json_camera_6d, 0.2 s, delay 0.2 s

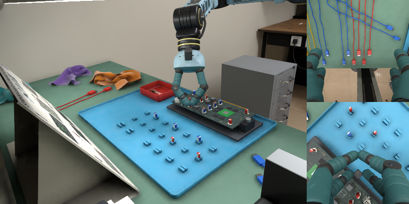R 99 -4 656, 2 100 2, -99 2 16, 0, tips 19 -6 131, 19 7 131, -19 16 131, -19 -15 131. L 312 -39 276, 10 90 43, -58 -30 75, 112, tips 19 66 131, 19 -66 131, -19 -66 131, -19 66 131. Base. Camera 381, -9 -90 -43
{"right": {"position": [0.099, -0.004, 0.656], "rotation": [-0.156, 0.019, -0.988, -0.988, 0.018, 0.156], "gripper": 0.000, "thumb": [0.019, -0.006, 0.131], "index": [0.019, 0.007, 0.131], "middle": [-0.019, 0.016, 0.131], "ring": [-0.019, -0.015, 0.131]}, "left": {"position": [0.312, -0.039, 0.276], "rotation": [-0.806, 0.326, -0.494, -0.584, -0.302, 0.754], "gripper": 0.112, "thumb": [0.019, 0.066, 0.131], "index": [0.019, -0.066, 0.131], "middle": [-0.019, -0.066, 0.131], "ring": [-0.019, 0.066, 0.131]}, "base": [0.000, 0.000, 0.000]}

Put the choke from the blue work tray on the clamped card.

{"right": {"position": [0.142, -0.020, 0.703], "rotation": [-0.158, 0.026, -0.987, -0.987, 0.031, 0.158], "gripper": 0.000, "thumb": [0.019, -0.004, 0.130], "index": [0.019, 0.005, 0.130], "middle": [-0.019, 0.012, 0.130], "ring": [-0.019, -0.012, 0.130]}, "left": {"position": [0.312, -0.039, 0.276], "rotation": [-0.806, 0.325, -0.494, -0.584, -0.302, 0.754], "gripper": 0.112, "thumb": [0.019, 0.066, 0.131], "index": [0.019, -0.066, 0.131], "middle": [-0.019, -0.066, 0.131], "ring": [-0.019, 0.066, 0.131]}, "base": [0.000, 0.000, 0.000]}
